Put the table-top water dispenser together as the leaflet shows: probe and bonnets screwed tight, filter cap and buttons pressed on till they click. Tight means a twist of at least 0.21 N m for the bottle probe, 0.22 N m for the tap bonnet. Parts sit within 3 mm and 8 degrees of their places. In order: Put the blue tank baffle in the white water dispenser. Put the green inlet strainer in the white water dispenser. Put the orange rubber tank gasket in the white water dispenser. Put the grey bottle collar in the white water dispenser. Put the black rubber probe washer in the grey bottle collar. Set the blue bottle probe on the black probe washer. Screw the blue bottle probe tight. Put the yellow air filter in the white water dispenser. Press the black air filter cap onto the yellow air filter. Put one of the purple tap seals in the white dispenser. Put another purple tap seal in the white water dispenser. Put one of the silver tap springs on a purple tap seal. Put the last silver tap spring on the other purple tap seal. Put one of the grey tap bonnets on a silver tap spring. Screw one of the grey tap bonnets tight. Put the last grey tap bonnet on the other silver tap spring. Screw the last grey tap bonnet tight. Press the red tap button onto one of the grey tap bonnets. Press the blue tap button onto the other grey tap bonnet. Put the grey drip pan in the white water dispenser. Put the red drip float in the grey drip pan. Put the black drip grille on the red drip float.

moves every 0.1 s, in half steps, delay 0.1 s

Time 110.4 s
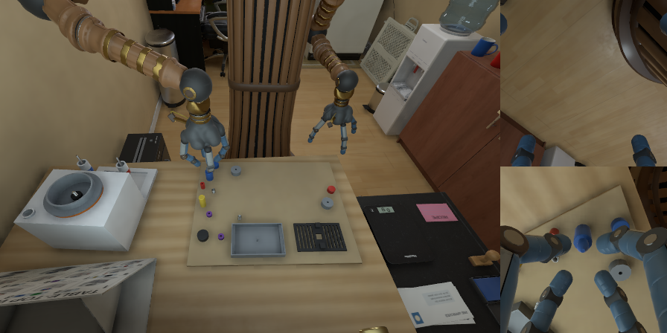C549 R469652385500600500594500535045t500468679i533500679m500532679r467500679e379544419 L606686462511599500403510478196t500610679i610500679m500390679r390500679e584609564

R502554502
R502552502
R502540502
R502528502
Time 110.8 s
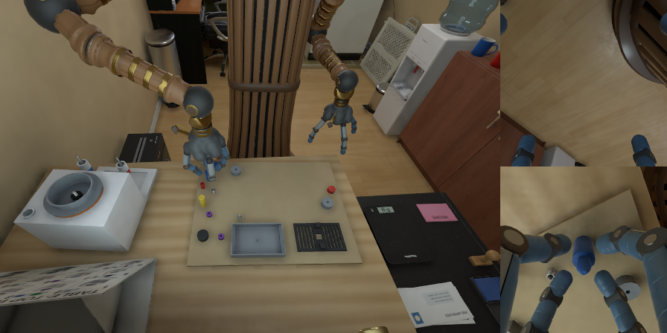C549 R469664384500600501594500535045t500468679i533500679m500532679r467500679e381551419 L606686462511599500403510478196t500610679i610500679m500390679r390500679e584609564

R500514502
hold
R502498502
Rt500503500i497500500m500497500r503500500
Rt500505500i495500500m500495500r505500500
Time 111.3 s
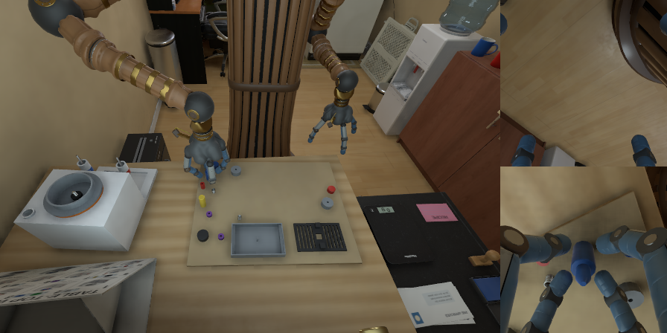C549 R469667384500600500594500535045t500468679i533500679m500532679r467500679e381554419 L606686462511599500403510478196t500610679i610500679m500390679r390500679e584609564

Rr505500500
Rt500505500i495500500m500495500r505500500
Rt500505500i495500500m500495500r505500500
Rt500505500i495500500m500495500r506500500
